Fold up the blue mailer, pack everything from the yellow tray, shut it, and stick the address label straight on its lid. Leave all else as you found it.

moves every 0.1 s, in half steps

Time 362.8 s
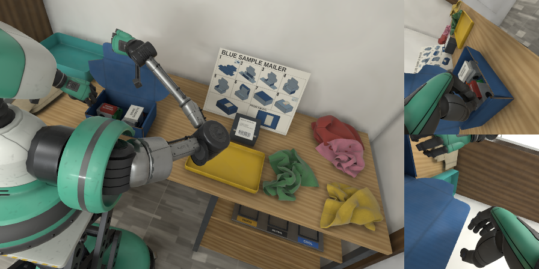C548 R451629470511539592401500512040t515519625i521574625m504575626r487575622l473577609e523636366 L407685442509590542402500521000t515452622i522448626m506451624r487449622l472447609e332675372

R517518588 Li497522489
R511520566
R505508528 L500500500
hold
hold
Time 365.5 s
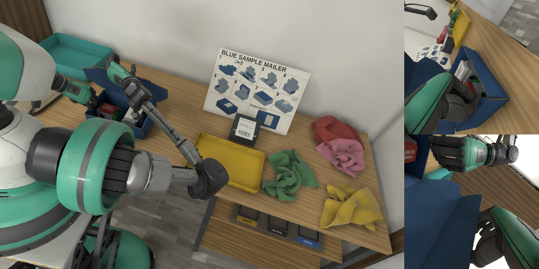C548 R448644453510508599401498510041t515519625i520576625m504575626r487575622l473577609e525654346 L407689441509590542402500521000t513455623i521449626m504452626r487453622l472451609e333676370

R507570511491504495500i504497501
R506556513490502497500
R509546521492502498500 Lt502497499
R509540533492500498500
R509546540488500498500i501497499
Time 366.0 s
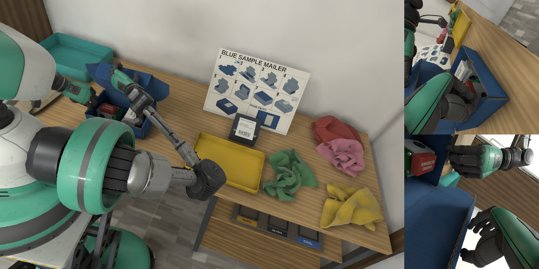C548 R449655457510514598401499510040t515519625i521575626m504575626r487575622l473577609e523656346 L407689442509590542402500521000t513455623i521449626m504452626r487453622l472451609e333676370

R511544545487500499500
R510542543487502499500
R506528529
R503512511
R498478480i500501500
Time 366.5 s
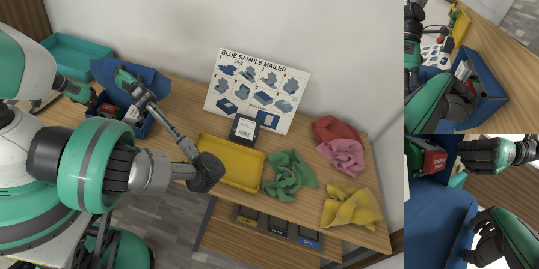C548 R450661463511520597401500511039t514519625i522572625m504575626r487575622l473577609e523654351 L407689442509590542402500521000t513455623i521449626m504452626r487453622l472451609e333676370

R497446450497498498500t503500500
R508432429494492499500t501500500i500501500
R528436424488488500500i499501500 L498504503
R542448427484484500500 L495478504500502500500t502501500i500503499m500499499r500496500l500497501
R546456432483480497500 L492446507504506498500t502503501i500500499m500498499l500495501
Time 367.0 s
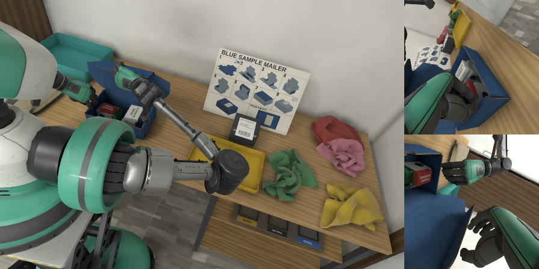C548 R456646446503528596400501503040t516519625i521574625m504575626r487575622l473577609e535637341 L407687442510590542402500522000t514456623i522449626m504451625r487451622l472449609e333676371

R547470446485480498500 L488438509506508497500t501508501i500494500m500491501r500490501l502494500
R547488467487484499500 L485458510509512496500t501513501i500488500m500488500r501491499l500488500
R545500482488488500500 L483478513510514494500t501513501i501486501m500488500r500488500l498487500
R545504489489488499500 L482482515510514494500i500488500m500491500r500491500l499491500
R552508490488484498500 L480482519510514494500t500499500i499499499m500499500r500498500l501499500
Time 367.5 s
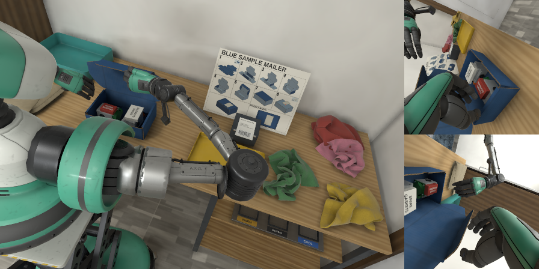C548 R467644438491538592401501490040t516519625i521574625m504575626r487575622l473577609e540620329 L403677446518586548405502533020t515471624i522435627m504436625r488436622l472434610e330673374

R571524497483478497500e500504479 L473476524517520491500t500503500i499497499m500496500r500496500l501496500
R588538507482474499500 L465472528520528489500t500502500i500499499m500498500r500497500l501497500
R594550517480472498500 L461470533523530488500t500507500i500493500m500493500r500493500l500493500
R587554534481472496500 L461472535523530488500t500503500i500497500m500498500r500498500l500498500
R562560556484476496500 L462474538523530488500t500506500i500493500m500494500r500494500l500494500
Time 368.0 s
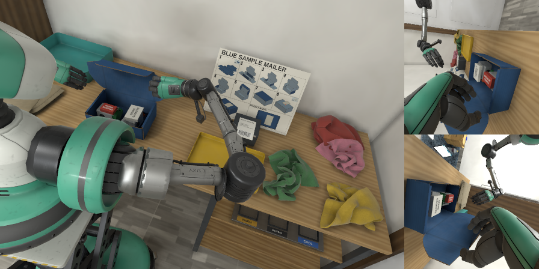C548 R487655441472552581405500467040t516519625i521574625m504575626r487575622l473577609e540625330 L395670453539574555416503555028t515475624i521431626m504432625r488431622l472429610e327670376

R536564578489480496500 L470476545523532488500t500503500i500498500m500498500r500498500l500498500
R515564591490484497500 L483484562523532488500t500505500i500495500m500495500r500495500l500495499
R504556585491488495500e454538605 L501492579519530488500
R500534553 L524504595516526488500l500497500
R501512519498498496500 L534510589512522491500
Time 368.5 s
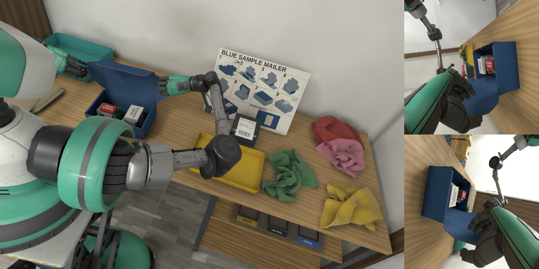C548 R490667458464557574410499457040t516519625i521574625m504575626r487575622l473577609e531637353 L396668472561559553434501575039t514480624i521426626m504426625r488425622l472423609e333663389

L525506553507512495500
L509500517
hold
hold
hold
